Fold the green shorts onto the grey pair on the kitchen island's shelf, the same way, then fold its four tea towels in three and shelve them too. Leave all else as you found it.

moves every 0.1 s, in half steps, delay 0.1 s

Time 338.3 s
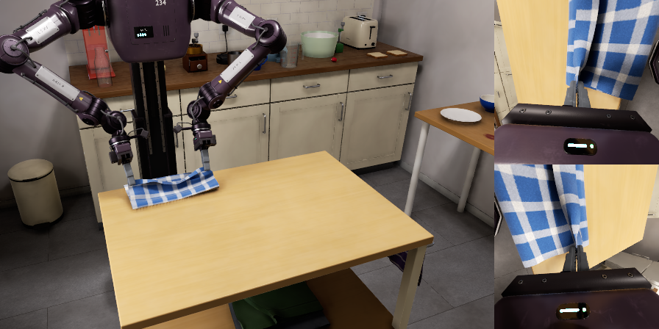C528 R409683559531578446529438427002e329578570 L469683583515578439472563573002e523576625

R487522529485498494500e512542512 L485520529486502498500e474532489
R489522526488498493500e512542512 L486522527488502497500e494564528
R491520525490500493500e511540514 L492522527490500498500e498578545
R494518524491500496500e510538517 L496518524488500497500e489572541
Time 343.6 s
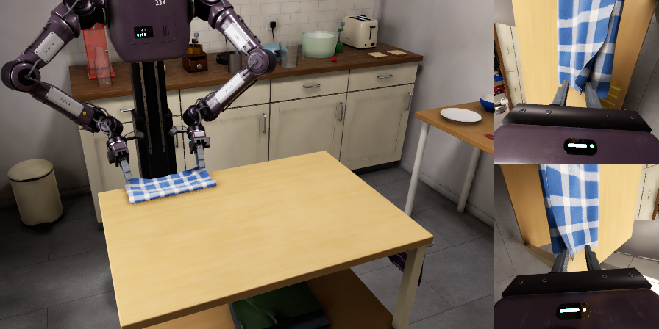C528 R403688574536568437526427436030e327596583 L463688595517568429475573564030e518600638

R499498506e493504510 L498498506e502508512
R497498512496500498500e496512514 L496500514496500498500e491514507
R493498521493500497500e500520520 L494498519493500497500e477524503
R491498525491500496500e500524524 L490498524491500496500e472528505
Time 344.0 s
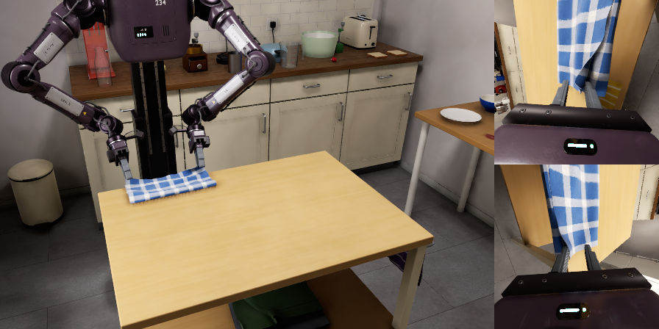C528 R402688576537566435525425438030e326599586 L463688597518566427475574562030e515604639

R491498525493500497500e498522525 L482498527492500499500e478536530
R490498524492500499500e498522525 L477498527493500501500e497552597
R489496530490500498506e498524530 L494498530491500496506e503554639
R487494540489500495500e494528539 L500494539488500493500e490542633
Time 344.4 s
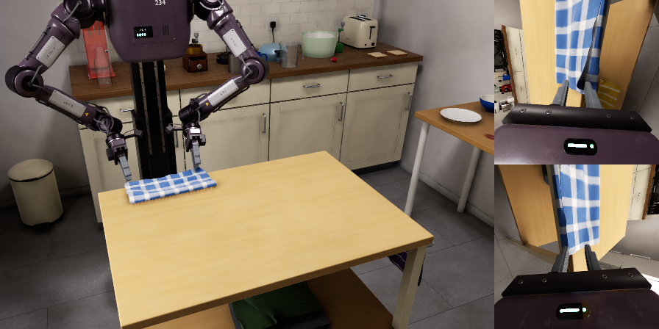C528 R400687581538561431523421443030e325604592 L459687602519562424477578558030e513614657

R485494544489500495510e491526546 L492492542487500494510e478532610
R487492536489500495500e489522545 L488492536489500495500e476520585
R490494524493500497500e492514534 L491494525491500496500e482512556
Re497506516 Le491504525
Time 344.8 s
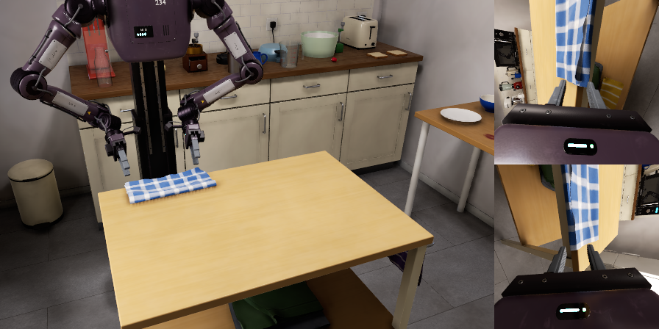C528 R397686589540555427521417449040e323608601 L457686610521555419480583552040e508619677

hold
hold
hold
L498498504
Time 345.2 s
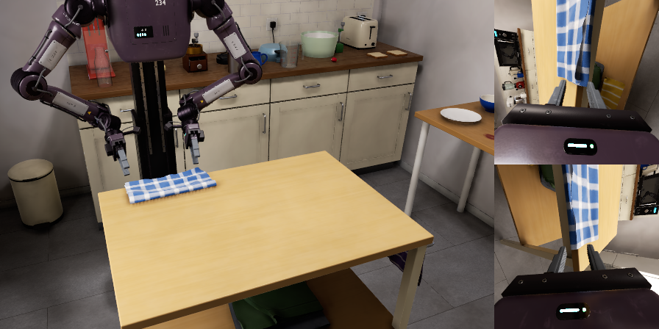C528 R397686589540555427521417449040e323609601 L457686610521555419480583551040e508619677

hold
hold
hold
hold
R500498500 L503500499 B499500500
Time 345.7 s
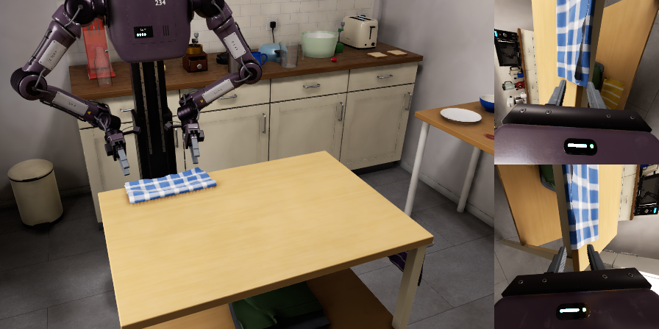C528 R397686589540555427521417449040e323608601 L457686610521555419480584551040e508619677

R501498498 L503500497 B498500500
R502500494 L502498494 B496500500
R504500491 L503498493 B494500500
R505498489 L505500489 B493500500
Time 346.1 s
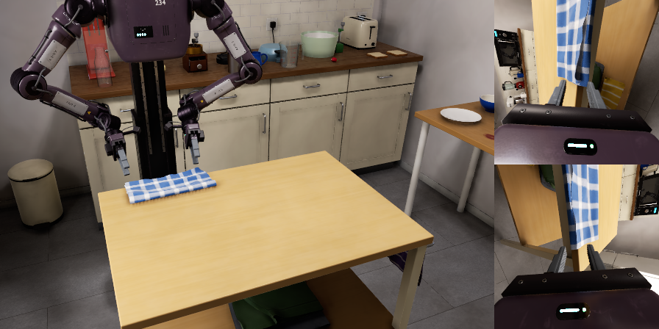C528 R397686589540555427521417449040e322608602 L457686610521555419480584551040e508619678

R506498487 L506500487 B492500500
R508500482 L507500483 B490500500
R509500480 L508498482 B488500500
R509498480 L509498480 B487500500
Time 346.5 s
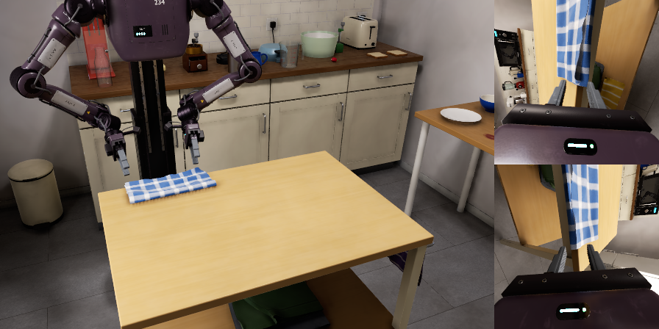C528 R397686588540555427521417449040e320607604 L457686610521555419480584551040e508618681

R510498478 L510498478 B487500500
R510498476 L511498474 B486500500
R511498474 L510500472 B485500500
R512498472 L510500472 B485500500
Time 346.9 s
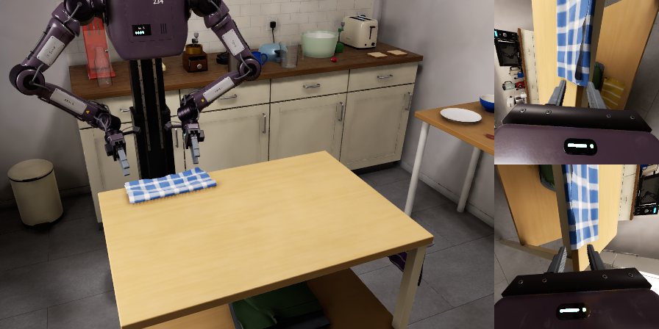C528 R397686589540555427521417449040e318606608 L457686610521555419480584551040e507617685

R512500472 L511498474 B484500500
R510500472 L512498472e510492482 B484500500
R510498472 L512498472e509492480 B484500500
R511498474 L512500472 B484500500
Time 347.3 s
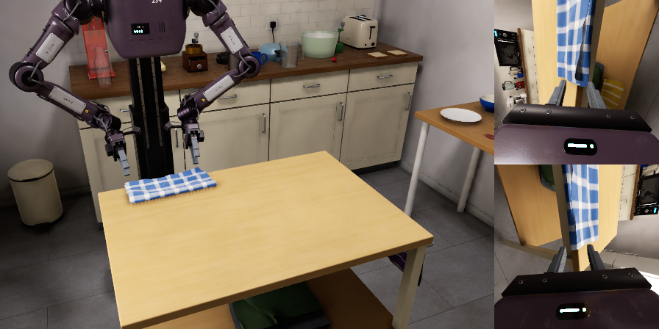C528 R397686588540555427521416449040e316604612 L457686610521555419480584551040e506616688

R512498472 L512500472 B484500500
R509498474e509494484 L511498474 B485500500
R509500475 L510498476 B486500500
R510500476 L508500477 B486500500
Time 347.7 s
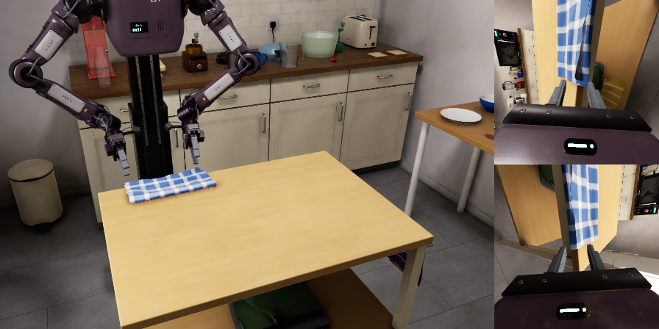C528 R397686589540555427521416449040e315603615 L457686610521555419480584551040e505615692

R510498478 L508500477 B487500500
R508498482 L508498482 B489500500
R507498483 L507498483 B490500500
R506498485 L506498485 B491500500
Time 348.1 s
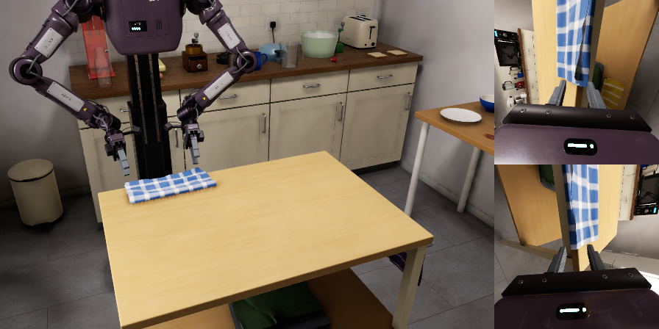C528 R397686589540555427521417449040e313602619 L457686610521555419480584551040e503614695

R505498489 L506498487 B492500500
R504498491 L504500491 B494500500
R503498493 L502500494 B496500500
B498500500
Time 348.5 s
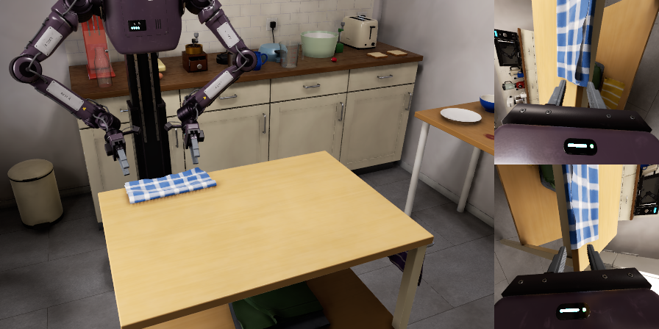C528 R397686589540555427521416449040e313601621 L457686610521555419480584551040e503614697

R500500500 L503498499
hold
hold
hold
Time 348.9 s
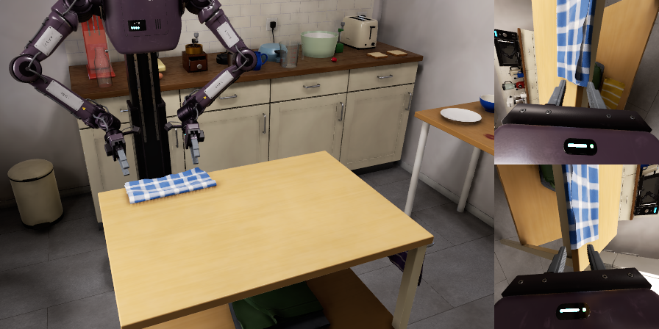C528 R397686588540555427521417449040e312601621 L457686610521555419480584551040e503614697

hold
R499498502 L499498502
Re496502498 Le503504499
Re494506498 Le506508501
Re493508497 Le508512501
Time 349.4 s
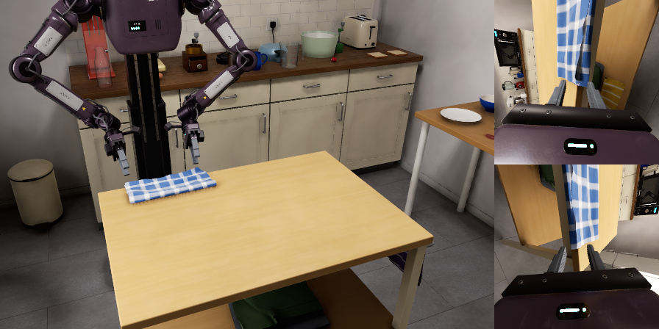C528 R397686588540555427521417449040e312602621 L457686610521555419480583551040e503615697

R501496503e493510497 Le508514501
Re491512496 L501496503e509518500
Re489514495 Le511520500
Re488516497 L499498502e511524500
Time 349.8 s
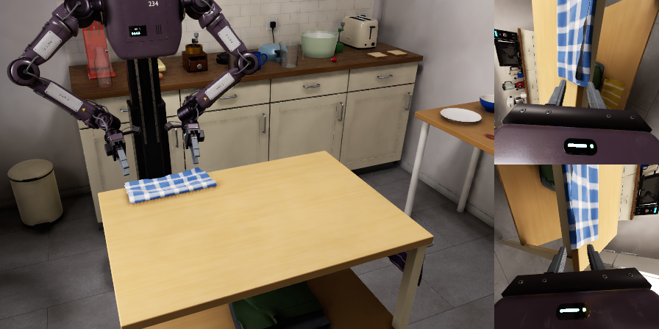C528 R397686589540555427521417449040e310605620 L458686610521555419480583551040e505618698

Re486518498 Le511526500
Re486520498 Le511528500
Re486520496 Le511530500
Re486522496 Le511530500
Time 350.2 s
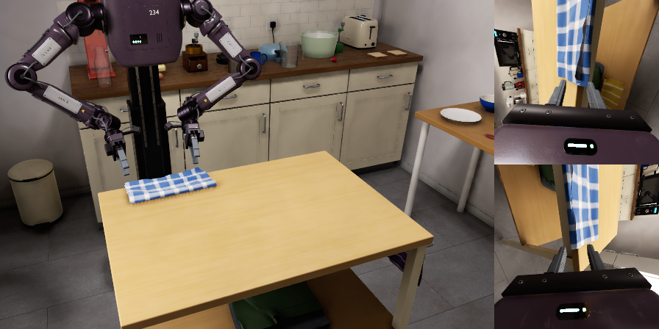C528 R397686589540555427521417449040e307609620 L457686610521555419480583551040e508625698

Re486522498 Le509532500
Re487522499 Le509532500
Re487522499 Le507532499
Re487522499 Le507532499
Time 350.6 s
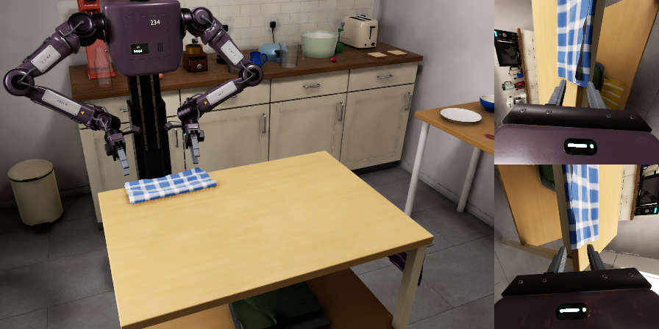C528 R397686589540555427521417449040e304614619 L457686610521555419480583551040e510632698

Re487522499 Le506532496
Re489524500 Le506534496
Re488524502 Le503536497
Re488524502 Le503536497
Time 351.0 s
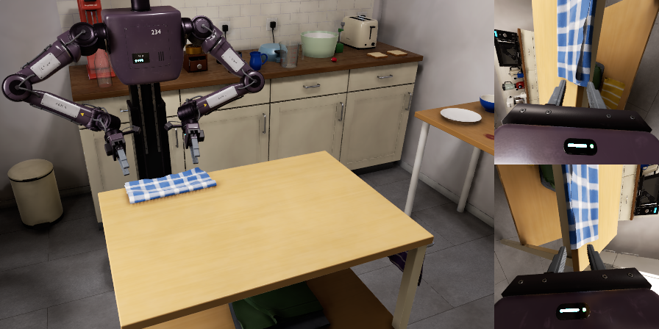C528 R397686589540555427521417449040e301619620 L457686610521555419480583551040e511639697

Re489522500 Le502536494
Re491522500 Le501538492
R499500502e491520500 Le501532494
Re493516501 L499500502e500526496
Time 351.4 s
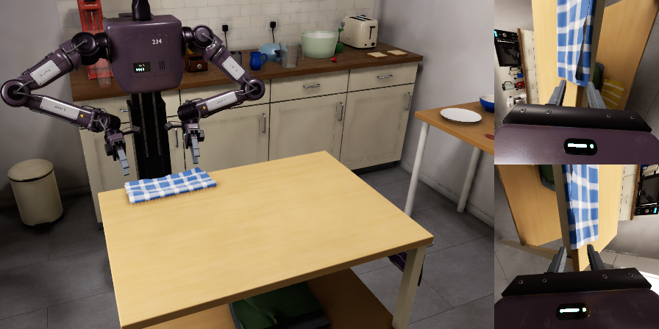C528 R397686589540555427521417449040e299624620 L457686610521555419480583551040e511647696

Re496512500 Le500520496
hold
R501500503e498508499 Le499510497
hold
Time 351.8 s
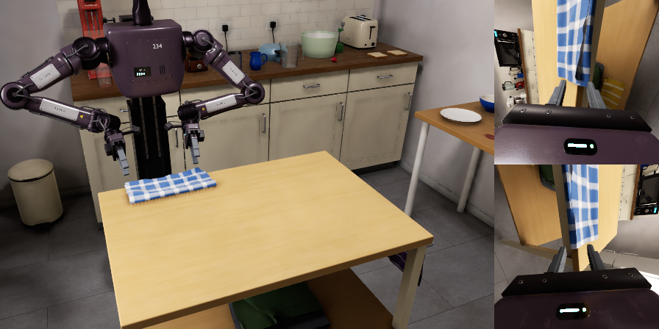C528 R397686589540555427521417449040e298626620 L457686610521555419480584551040e511650696

hold
hold
L501502503
hold
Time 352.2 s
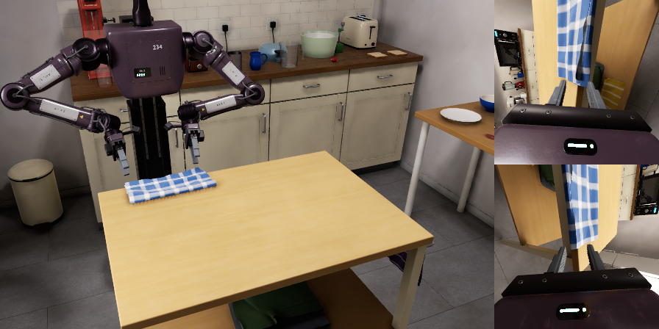C528 R397686589540555427521417449040e298626620 L457686610521555419480584551040e511651696

hold
R503504503494500498500 L497502503494500498500
R504508506487500494503 L493506506487500494503e482522512
R502510510479502493500 L490510509480498491500e470534524
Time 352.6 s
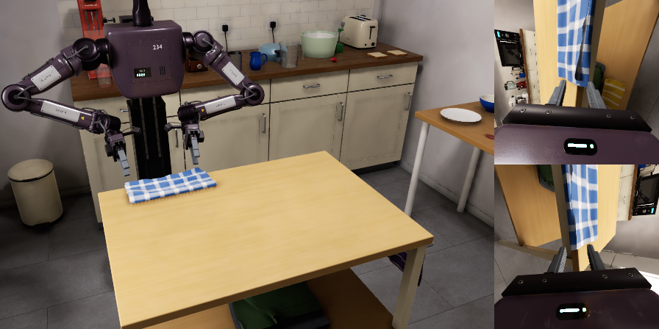C528 R397687589542551425519414453040e300630620 L457687610522551417481586547040e509653697

R504512511474502491506e530560511 L487512510474498491506e465536531
R504514511472502490500e525560524 L486514511472500490500e465532535
R504514511470502489503e521558531 L486516511471500487509e463530534
R506514511470502489500e518554538 L487516510471498487500e461528529
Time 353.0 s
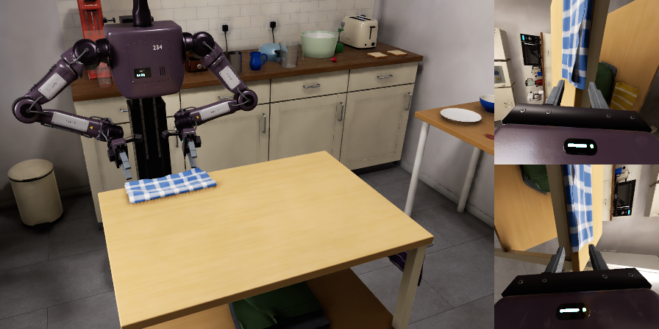C528 R398690591544530415512405472049e305643624 L454690612526530408489595528049e502660704

R505514509472502488500e514552548 L488514508472498490500e462526527
R506512507472502488500e512548553 L489514506472500490500e464522522
R506512507472500490503e514544552 L492512503472500488500e464520517
R507512505472500490500e518540549 L496512500472500488500e461520514
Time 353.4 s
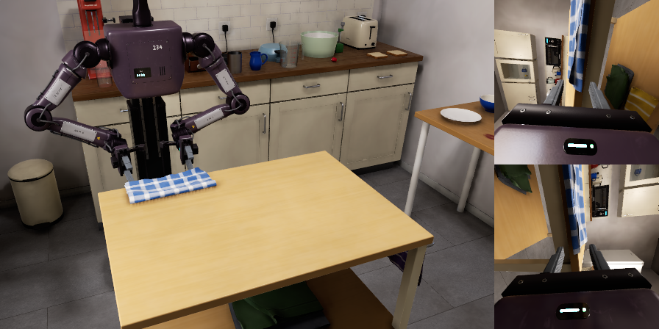C528 R399693592545508411503400493052e308653636 L452693613529508404497600507049e493665709

R507512503472500488500e523540547 L494512498472500490504e460520511
R508512501472500488500e528538547 L494510498472500490500e455520509
R508510501472500490500e534538547 L497510497472500490505e450520509
R508510501472500490500e539536550 L497512497472500490500e445520506
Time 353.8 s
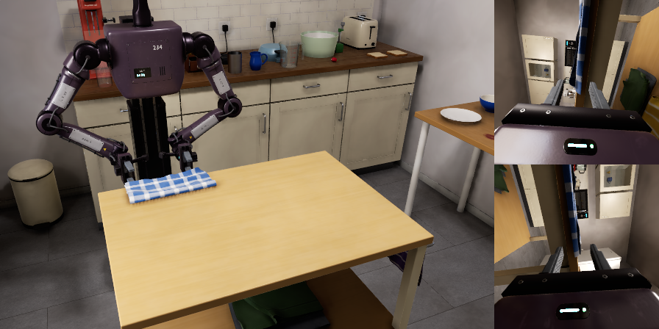C528 R401696592544481412493402517052e314662646 L451696612528481406506598483054e483670711

R506512501472500490503e545536552 L496512498472500488500e437518503
R506510501478500490500e543528543 L496508498478500490500e445514502
R504506502485500494500e533520530 L498506499485500494500e459510499
R501502503 L497504501493500497500
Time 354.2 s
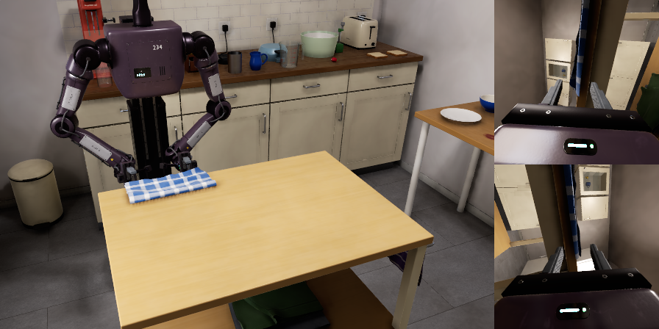C528 R402698592542467416488406531052e323668655 L450698611526467409512594469054e472673712

R501500503498500499500 L499502502
hold
hold
hold
hold
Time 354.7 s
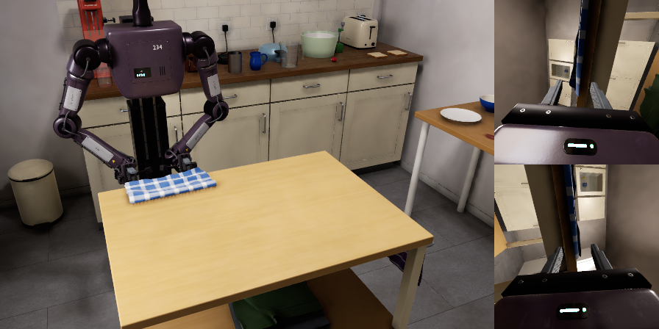C528 R402698592542466416487406532055e323668656 L450698611526466410513594468054e471673712

R502498496502500501500 L502496496502500501500
R505494489504500502500e492496503 L505494489504500502500e506498507
R507492483503500503500e488496508 L508492482506500502500e505498513
R509490480506500502500e487494505 L510490478506500502500e507498514
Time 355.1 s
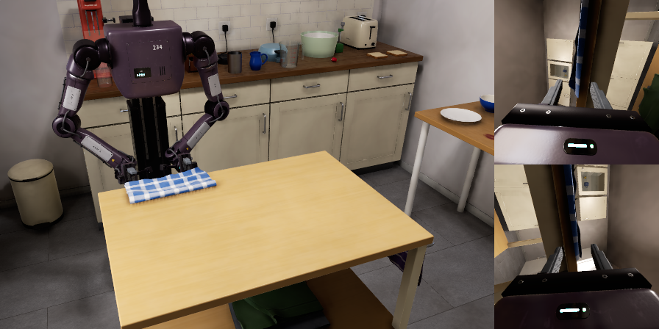C528 R404697589543469415489405530055e322668657 L451697608527469409512595471054e472673713

R509490475507500503500e485494504 L509488475507500503500e508496512
R509488475509500504500e484492506 L509488475509500504500e507496514
R510488476511500505500e483492504 L510490476509500504500e510496513
R510490478511500505500e485492495 L511490479509500504500e515496506
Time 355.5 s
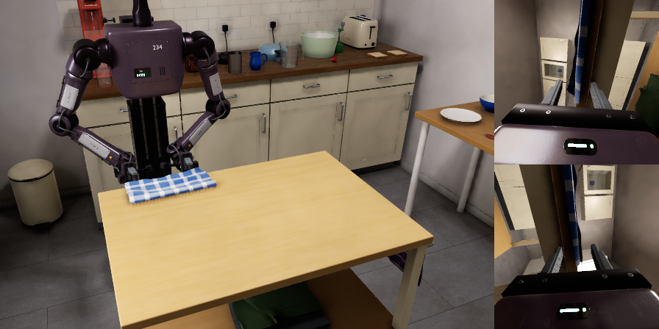C528 R406695583543476413491403522055e319666658 L453695602528476407509597478054e473672716

R508492482509500504500 L508492482509500504500e516496503
R506492487507500503500 L506494487507502503500e513496499
R502496494 L502496494
L500496500502500501500
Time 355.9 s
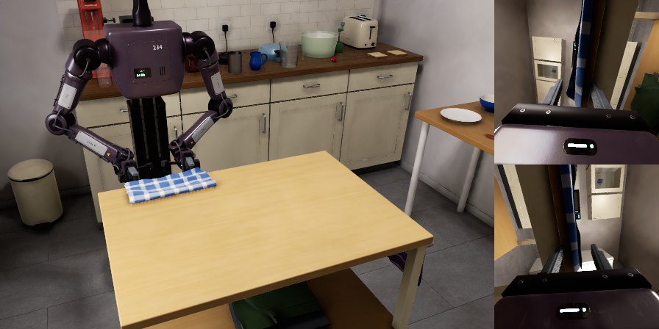C528 R407694581544481412493402518055e317665656 L454694599527481406507598482054e476671716

hold
R499498502
R500498500500500500489 L499500502500500500490
L500500500
R501498498501498498478 L502498501498500499479
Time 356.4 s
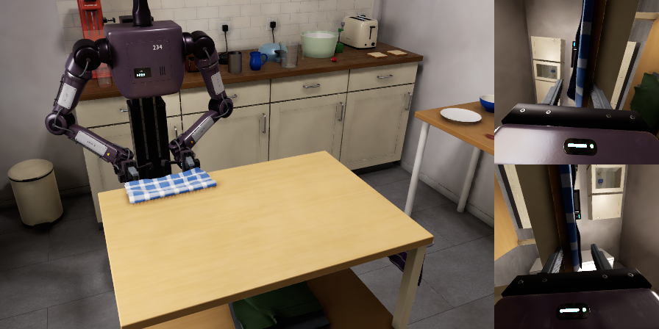C528 R407694580544481412493402518055e317665656 L454694599528481406507598483054e476672716

L503496499
R501496498500500500479 L501498498500500500468
hold
R500496500 L502498501
